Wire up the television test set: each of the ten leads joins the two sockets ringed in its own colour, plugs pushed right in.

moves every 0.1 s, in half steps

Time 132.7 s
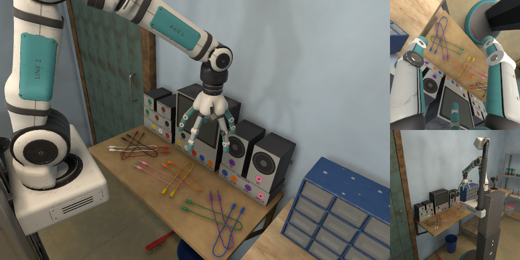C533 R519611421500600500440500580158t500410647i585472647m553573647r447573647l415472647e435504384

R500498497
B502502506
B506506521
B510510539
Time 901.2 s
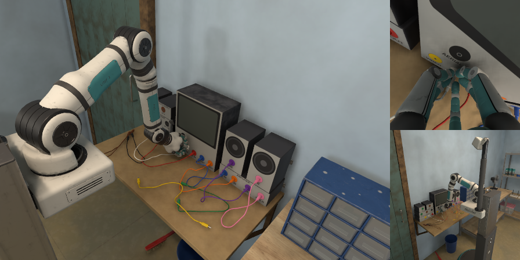C533 R499696512551568553553523419017t500484647i515495646m510513647r491514647l484494647e455555458

R504498501
Rl509515493
Rr497482493
hold
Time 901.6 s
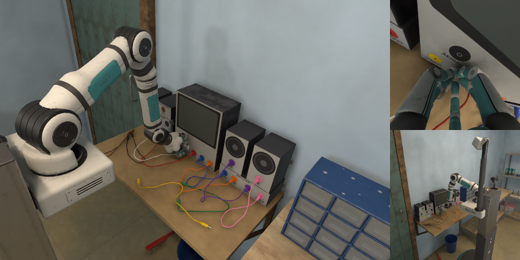C533 R499696512551568553553523419017t500484647i515495646m510513647r490514647l484494647e455555458

Rr498482493l510516492
Rr498482492
Rr498481492
R500496497l511516492
R497496494r499481492l511516491
R493498490l511517491
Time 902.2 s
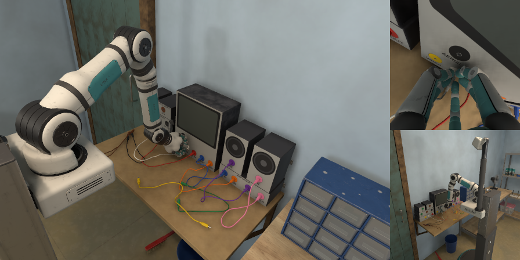C533 R499696512551568553553523419017t500484647i515495646m510513647r490514647l484494647e455555458

R492498489r499480491
R495498491l511517491
hold
hold
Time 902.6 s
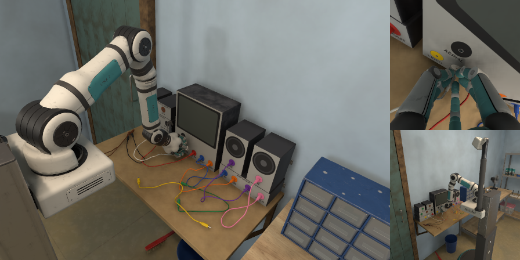C533 R498696510551568553553523419016t500484647i515495646m510513647r491514647l484494647e455554458

Rr499479491l511517490
Rl511518490
Rr498479490
Rr498479490l511518490
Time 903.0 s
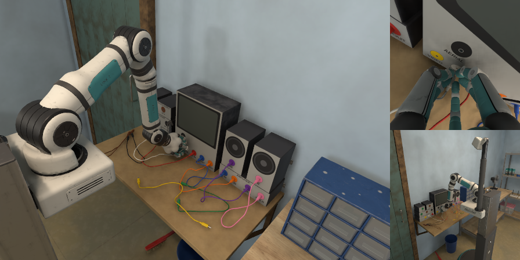C533 R498696510551568553553523419016t500484647i515495646m510513647r491514647l485494647e455555458

hold
hold
R500496500501498499500l511519490
R503496503
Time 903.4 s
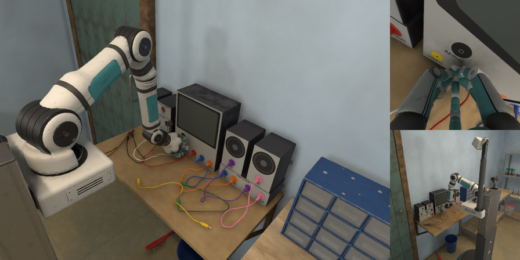C533 R498696511551567554554523419016t500484647i515495646m510513647r491514647l485494647e455555458

R504498501501498499500r497478489l512519489
R504498501
R504498501l512520489
R503498503
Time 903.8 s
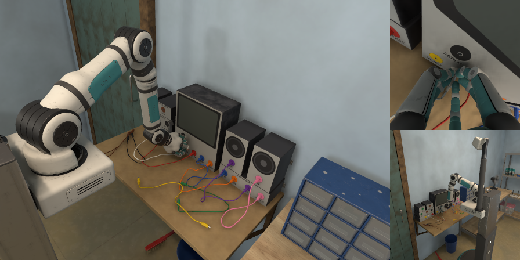C533 R499696512551567554555523420016t500484647i515495646m510513647r491514647l485494647e455555458

R503498503
R504498501r497477489
hold
R501498499500500500500
Rl512521489
hold
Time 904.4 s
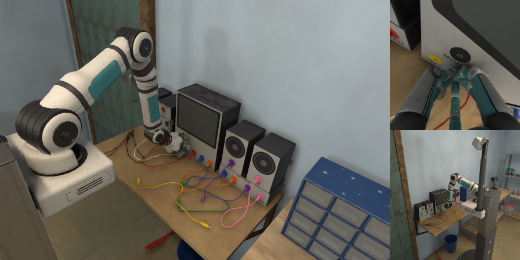C533 R499696512551567554555523420016t500484647i514495646m510513647r491514647l485494647e455555458

Ri502500501r497476489
Rr497476488l512521488
hold
Ri502499501l512522488
hold
R500496497506500494500r497475488
R499496496512500489500
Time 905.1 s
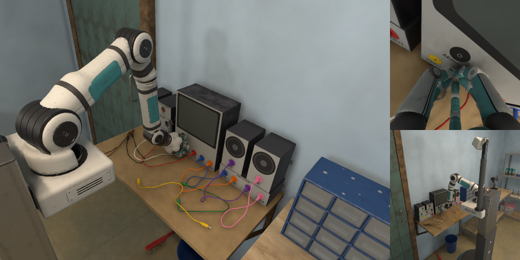C533 R499696512553564556556524420016t500484647i515495647m510513647r491514647l485494647e455556458

R499496496514500486500i501500500
R499494496514500486500l512522487
R499496496512500489500i499500500r497474487l513523487
R501496499509500492500
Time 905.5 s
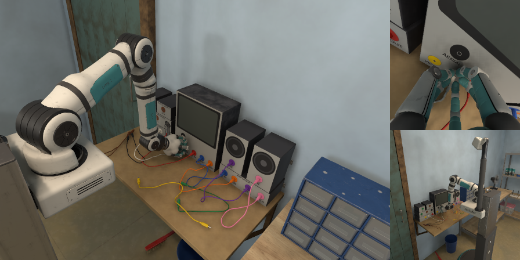C533 R499696512558554561558526423017t500484647i515495647m510513647r490514647l484494647e455561460

R504496501l514523486
R507496504r497473486
R507494504r498473486
R507496504
